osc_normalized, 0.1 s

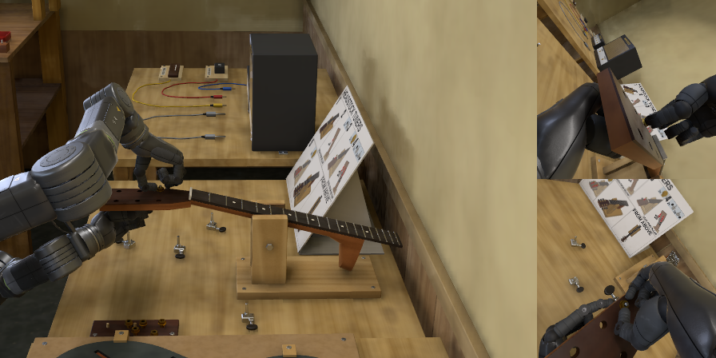R 548 35 195, -1 0 -100, 98 20 -1, 6, tips 18 32 106, 18 62 108, 6 43 74, -9 40 66, -21 39 59. L 536 41 172, 95 -19 26, -19 -98 -2, 5, tips 16 -32 124, 16 -60 125, 7 -45 62, -10 -43 56, -22 -42 51. Base. Camera 295 -1468 865, 28 88 -39, 96 -30 2

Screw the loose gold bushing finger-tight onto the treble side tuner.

[0.002, 0.002, 0.005, 0.001, 0.000, 0.305, 0.86, 0.000, 0.000, 0.000, 0.000, 0.000, 0.000, 0.000, 0.000, 0.000, 0.000, 0.000, 0.000, 0.000, 0.000, 0.000, 0.000, 0.000, 0.000, 0.000, 0.000, 0.000, 1.00, 0.000, 0.000, 0.000, 0.000, 0.000, 0.000, 0.000, 0.000, 0.000, 0.000, 0.000, 0.000, 0.000, 0.000, 0.000, 0.000, 0.000, 0.000]
